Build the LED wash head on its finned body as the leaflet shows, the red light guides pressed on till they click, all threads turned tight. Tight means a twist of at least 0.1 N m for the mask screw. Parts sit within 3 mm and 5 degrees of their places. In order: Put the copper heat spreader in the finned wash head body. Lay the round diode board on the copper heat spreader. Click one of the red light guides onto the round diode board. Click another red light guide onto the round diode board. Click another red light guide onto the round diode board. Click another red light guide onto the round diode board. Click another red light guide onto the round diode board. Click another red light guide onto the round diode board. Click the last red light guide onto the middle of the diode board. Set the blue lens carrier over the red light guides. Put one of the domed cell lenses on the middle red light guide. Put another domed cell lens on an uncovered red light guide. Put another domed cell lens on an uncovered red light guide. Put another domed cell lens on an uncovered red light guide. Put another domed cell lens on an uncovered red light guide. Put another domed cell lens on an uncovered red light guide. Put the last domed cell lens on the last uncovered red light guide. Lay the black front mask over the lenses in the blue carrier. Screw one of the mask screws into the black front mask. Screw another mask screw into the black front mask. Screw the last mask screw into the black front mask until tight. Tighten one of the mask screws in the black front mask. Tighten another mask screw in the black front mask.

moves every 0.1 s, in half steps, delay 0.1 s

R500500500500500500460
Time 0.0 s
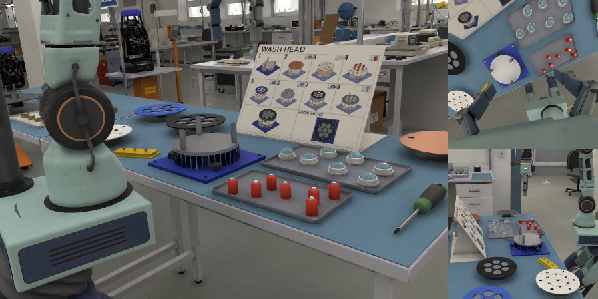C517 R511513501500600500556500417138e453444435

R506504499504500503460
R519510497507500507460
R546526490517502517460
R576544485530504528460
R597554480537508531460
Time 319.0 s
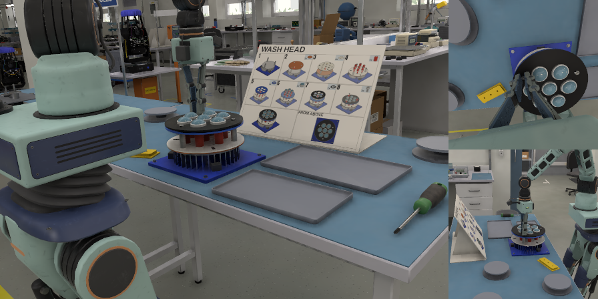C517 R484557539500600500582500443009e432429499

R500504500500574500500
R500504500500600500500e464524522
R500504500500604500500
R500504500498590500500
R500504500498572500500
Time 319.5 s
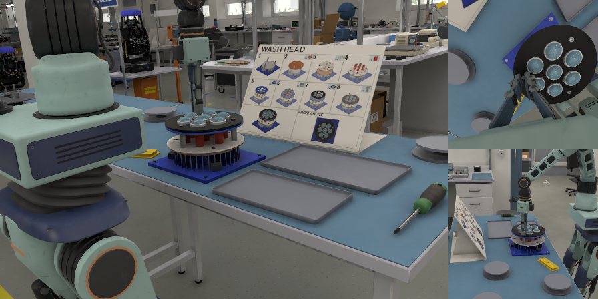C517 R484557539499600500526501404009e426432503

R500504500500548498500
R500504500500534498500
R500504500500532500500
R500504500500532500500e486514512
R500504500500530500500
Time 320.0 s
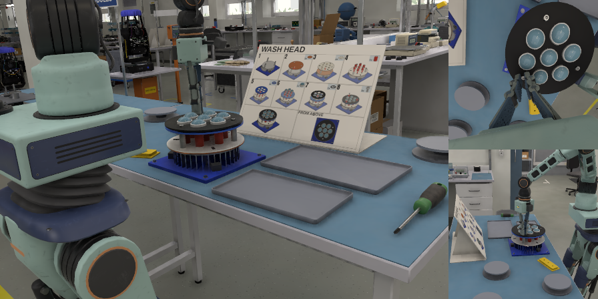C517 R484557539500600500481500402009e422435505

R500504500500530500500
R500504500500530500500
R500504500498530500500
R500504500498532500500
R500504500500530500500
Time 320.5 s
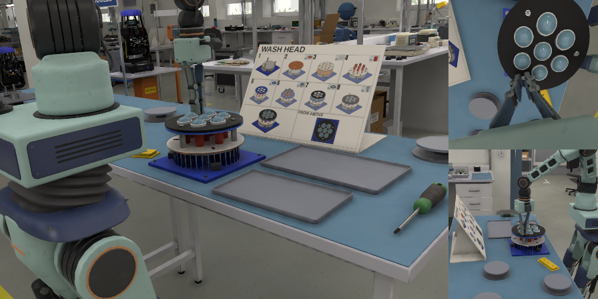C517 R484557539499600500455500411009e419438507

R500502500500530500500
R500502500500532500500
R500502502500532500500
R500502502500530500500e484516507
R500502502500530500500
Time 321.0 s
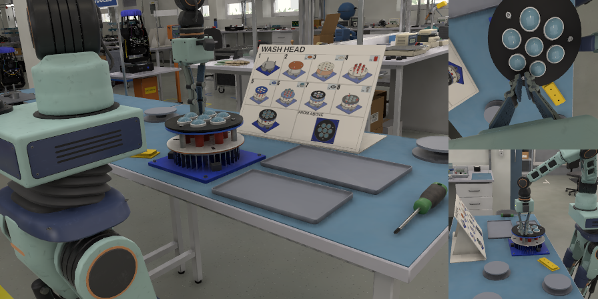C517 R484557539499600500432499427009e417440508

R500502502500530498500
R500502500500530500500
R500502500500530500500
R500502500500530500500
R500502500500530500500
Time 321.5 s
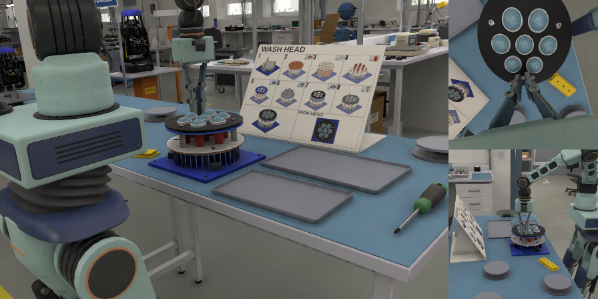C517 R484557539499600500415499448009e414443510

R500502500500530500500
R500502500500528500500
R500502500500522500500
R500502500498516500500
hold
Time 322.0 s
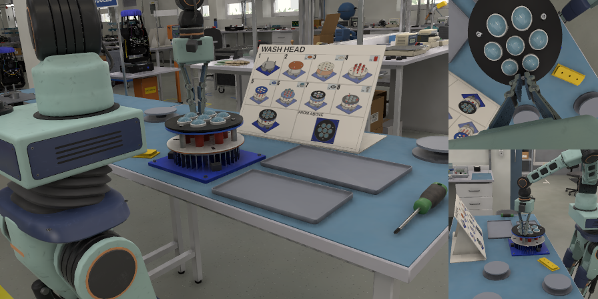C517 R484557539499600500404499470009e413445511

hold
R500502500500500500510
R500502500500500500506
hold
hold
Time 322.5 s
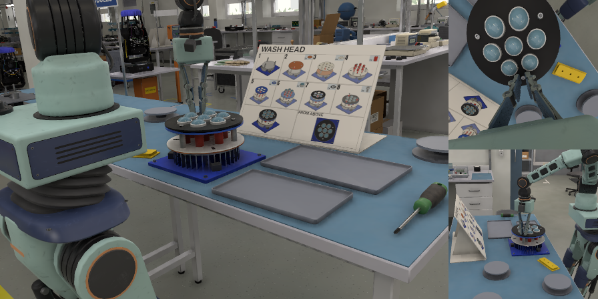C517 R484557539499600500404499473015e412446511

R500498500500498500500
R502476498500492500500e495490491
R505452497500480500500e495476481
R507452493500456500500e509466473
R512468488500438500500e521462473
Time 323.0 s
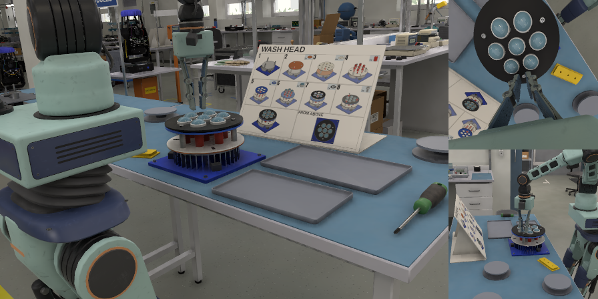C517 R484552539499600500406499466015e412443509

R515486486500430500500e528466479
R515496486500426500500e532470481
R515500486500424500500e534474482
R515500486500424500500
R515500486500426500500
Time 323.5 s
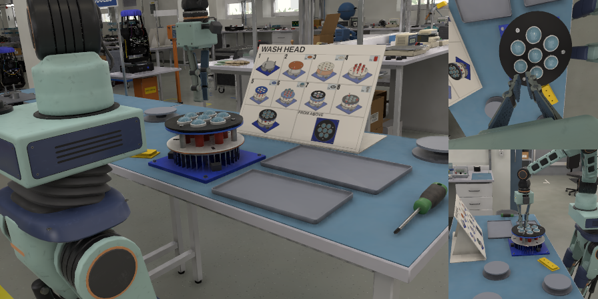C517 R488547535500600500447500415015e419434502

R515500486500426502500
R515500484500424502500
R515498484500426500500e528482481
R513498486500426500500
R512500488500424500500
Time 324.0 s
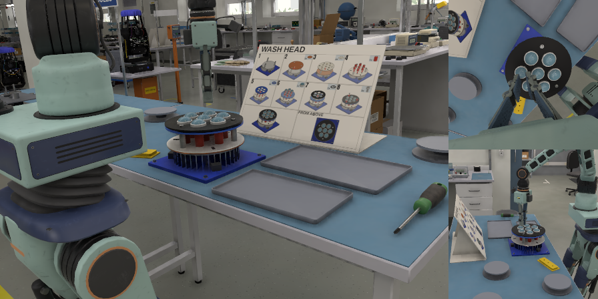C517 R492547531499600500516500401015e429427497

R517500487500426500500
R517500485500424500500
R515500484500424500500e525488482
R515500486500424500500e523490484
R513500486500424500500e525490482
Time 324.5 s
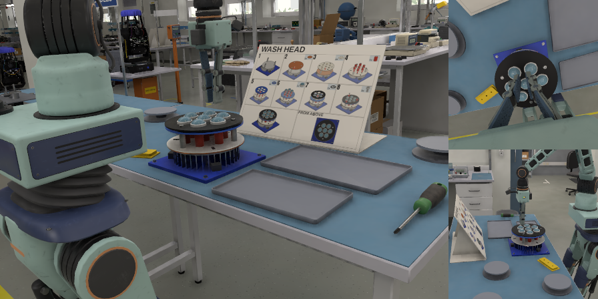C517 R497547527500600500577500437015e438423491

R515500484500424500500e525490482
R515500486500426500500
R513500486500426500500
R513500486500426500500
R515500486500426500500
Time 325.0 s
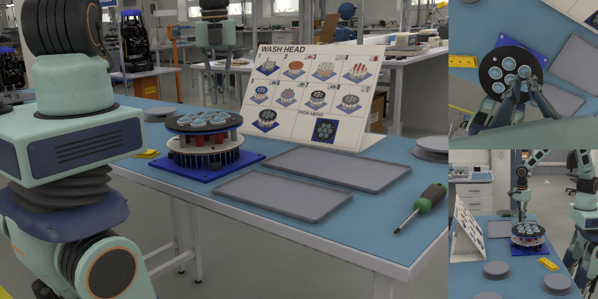C517 R500547523500600500600500504015e445420486

R515500486500426500500
R515500486500426500500
R515500486500426500500e516498489
R515500486500426500500e514498490
R515500486500426500500e516498489
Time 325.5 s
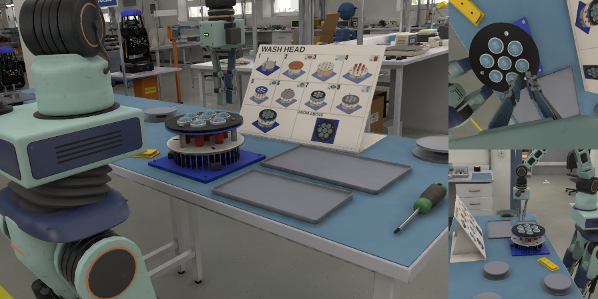C517 R504547519500600500573500568015e451419481

R513504486500432500500
R510526490500450500500
R507546495500470500500
R502536498500486500500
hold
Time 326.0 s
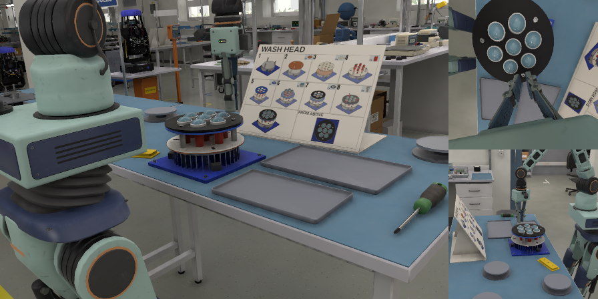C517 R508552516500600500528500596015e457420481

hold
R500500500500500500500
hold
hold
hold
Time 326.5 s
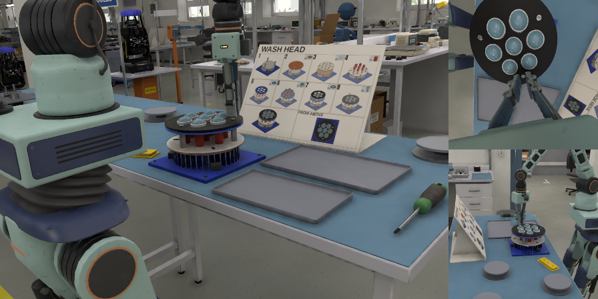C517 R508554516500600500526500597015e457421482

R500504500
R500508500500502500500
R500510500
R500510500
R500510500
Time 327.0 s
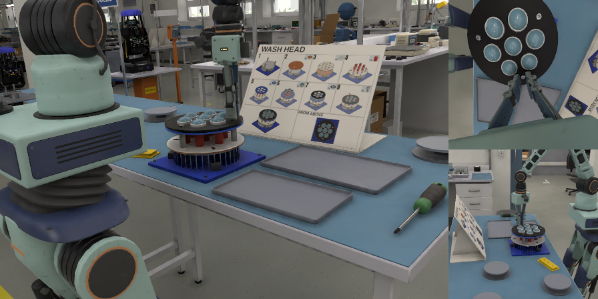C517 R508556516500600500527500596015e458421483

R500508498
hold
hold
R502502498500500500485
hold
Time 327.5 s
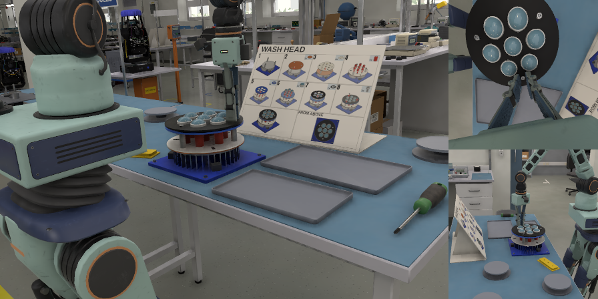C517 R508557516500600500526500596015e459422483

hold
hold
hold
R500502500
R500502500500516500500
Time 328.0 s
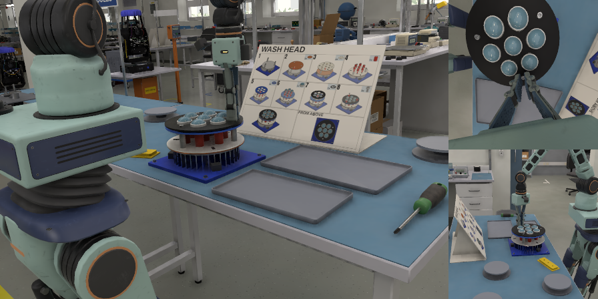C517 R508557516500600500526500596009e459422483

R500502502500546500500
R500502502498576500500
R500502502498598500500e475508526
R500502500500610500500
R500502500500612500500e472510530
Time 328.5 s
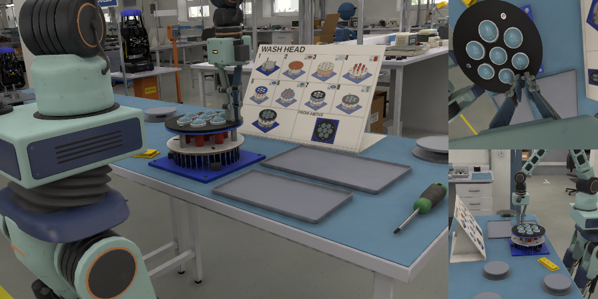C517 R508557516500600500578500562009e456423487

R500502500500614500500
R500502500498618500500
R500502500498606500500
R500502500498588500500e475516528
R500502500500568500500
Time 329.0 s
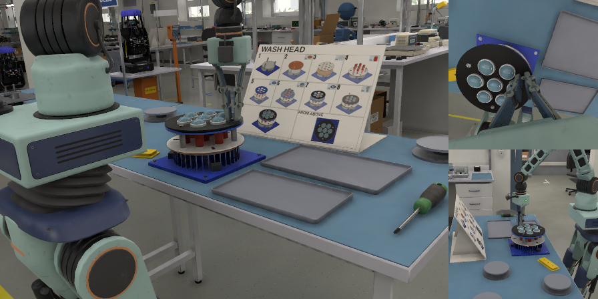C517 R508557516499600500594501466009e449426494

R500502502500546498500
R500502500500534498500
R500502500500528500500
R500502500500528502500
R500502500500528500500
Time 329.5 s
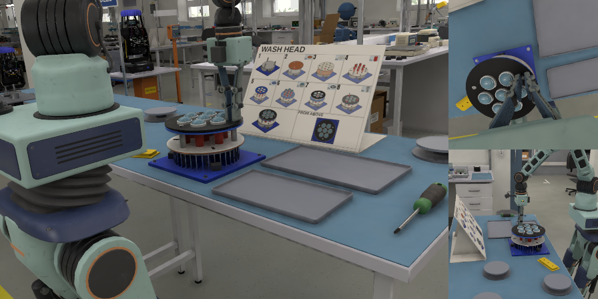C517 R508557516500600500574500433009e445428497

R500502500500530500500e487510514
R500502500500530500500
R500502500498528500500
R500502500498528500500
R500502500500530500500
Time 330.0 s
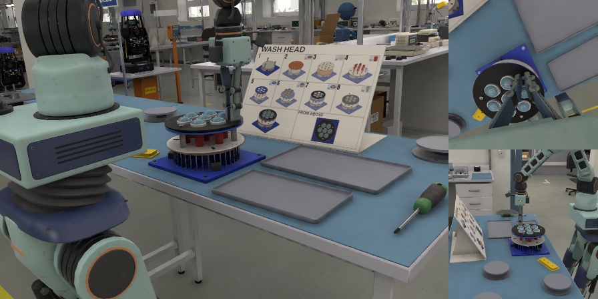C517 R508557516500600500553500415009e443430500

R500502500500530500500
R500502500500528500500
R500502500500528500500
R498502500500528500500
R498502500500528500500
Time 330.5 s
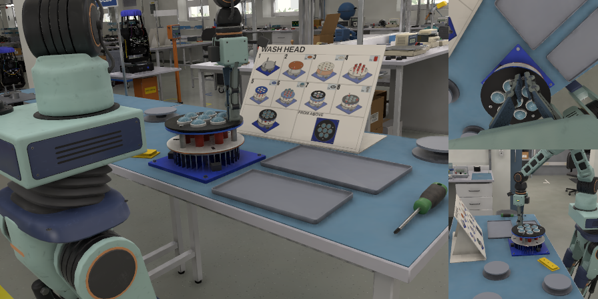C517 R508557516499600500528500404009e441432502

R500502500500528500500
R500502500500528500500e489512514
R500502500500530500500
R500502500498528500500
R500502500498528500500
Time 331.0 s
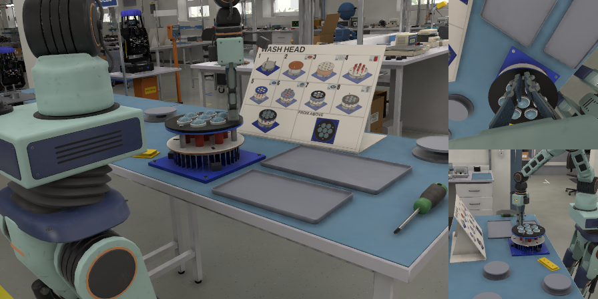C517 R508557516499600500501500400009e439434505

R500502500500530500500
R500502500500528500500
R500502500500522500500
R500502500500516500500
hold
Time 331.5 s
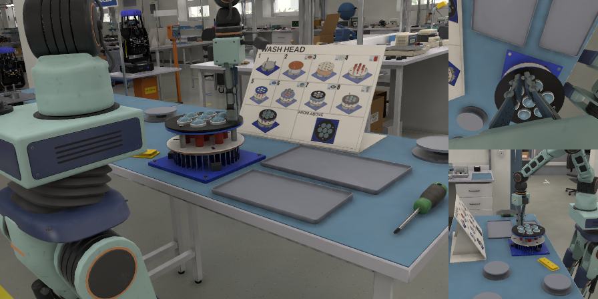C517 R508557516499600500478500403009e437436507

hold
R500502500500500500510
R500502500500500500506
hold
hold
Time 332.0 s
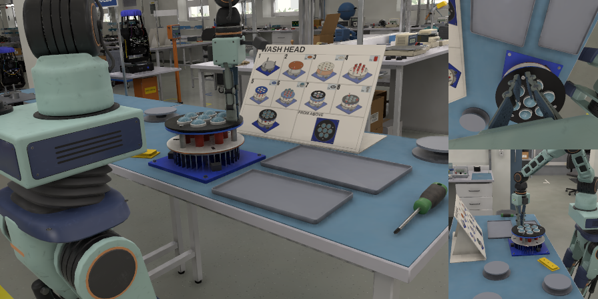C517 R508557516499600500476500403015e437436507

R500500500
R500488500
R500476500
R500468502
R500462502500500500535
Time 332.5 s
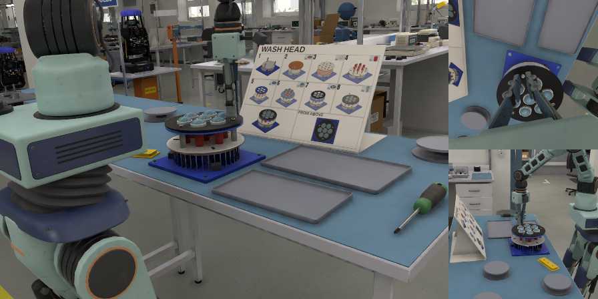C517 R507553516500600500476500403015e436434506

R502440500e479482480
R502416500
R500404500
R498406500
R500428500
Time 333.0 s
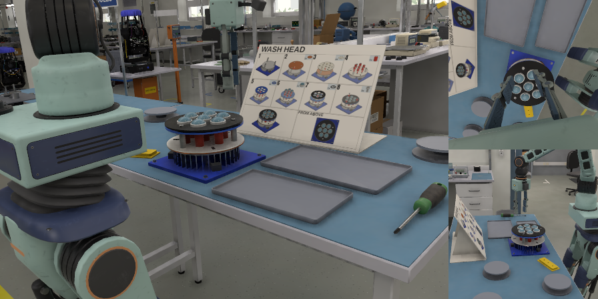C517 R508533516500600500476500403050e431428498

R500460500e492494490
R502482500
hold
R500500500
hold
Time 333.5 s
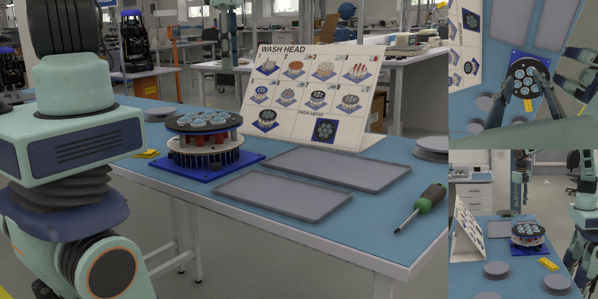C517 R508524516500600500476500403050e428425494

hold
hold
hold
hold
hold
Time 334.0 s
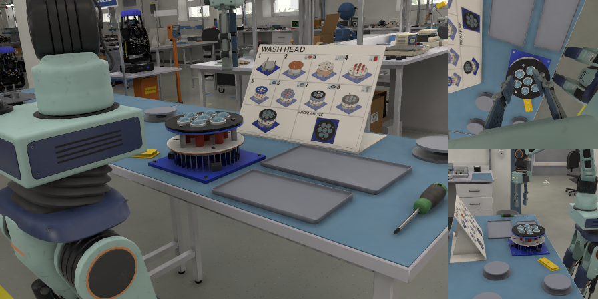C517 R508525516500600500476500403050e428425494

hold
hold
hold
hold
hold
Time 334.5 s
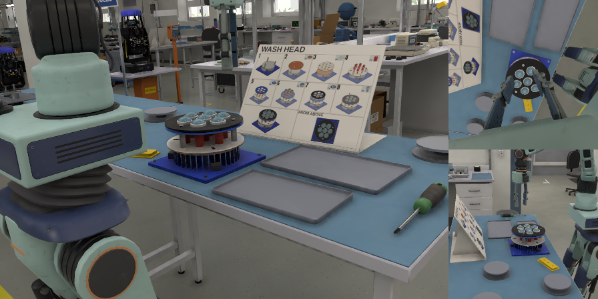C517 R508525516500600500476500403050e428425494

done
